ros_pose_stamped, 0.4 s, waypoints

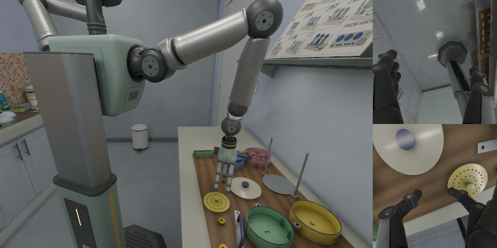R 132 -510 900, -4 0 -100, -100 0 4, 46, tips 0 -33 145, 23 102 129, 0 31 146, -23 101 131. L 429 361 1303, 0 0 -100, 0 -100 0, 126, tips 0 76 145, 23 -74 147, 0 -74 147, -23 -74 147. Base. Camera -500 -547 1367, 88 31 -35, 34 -94 2
right_pose: {position: {x: 0.1318, y: -0.5098, z: 0.9002}, orientation: {x: 0.708, y: -0.706, z: -0.012, w: 0.014}}
right_gripper: {position: 0.0464}
right_thumb: {thumb_x: 0.0000, thumb_y: -0.0330, thumb_z: 0.1450}
right_index: {index_x: 0.0230, index_y: 0.1020, index_z: 0.1295}
right_middle: {middle_x: 0.0000, middle_y: 0.0311, middle_z: 0.1464}
right_ring: {ring_x: -0.0230, ring_y: 0.1006, ring_z: 0.1311}
left_pose: {position: {x: 0.4290, y: 0.3608, z: 1.3034}, orientation: {x: 1.000, y: 0.000, z: -0.001, w: 0.000}}
left_gripper: {position: 0.1261}
left_thumb: {thumb_x: 0.0000, thumb_y: 0.0757, thumb_z: 0.1449}
left_index: {index_x: 0.0230, index_y: -0.0741, index_z: 0.1465}
left_middle: {middle_x: 0.0000, middle_y: -0.0741, middle_z: 0.1465}
left_ring: {ring_x: -0.0230, ring_y: -0.0741, ring_z: 0.1465}
base: {forward: 0.0000, left: 0.0000, turn_left: 0.000}

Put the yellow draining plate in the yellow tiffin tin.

right_pose: {position: {x: 0.0421, y: -0.4951, z: 0.8962}, orientation: {x: 0.690, y: -0.723, z: -0.013, w: 0.017}}
right_gripper: {position: 0.0471}
right_thumb: {thumb_x: 0.0000, thumb_y: -0.0340, thumb_z: 0.1451}
right_index: {index_x: 0.0230, index_y: 0.1031, index_z: 0.1284}
right_middle: {middle_x: 0.0000, middle_y: 0.0313, middle_z: 0.1464}
right_ring: {ring_x: -0.0230, ring_y: 0.1026, ring_z: 0.1291}
left_pose: {position: {x: 0.4289, y: 0.3607, z: 1.3034}, orientation: {x: 1.000, y: 0.000, z: -0.001, w: 0.000}}
base: {forward: 0.0000, left: 0.0002, turn_left: 0.000}
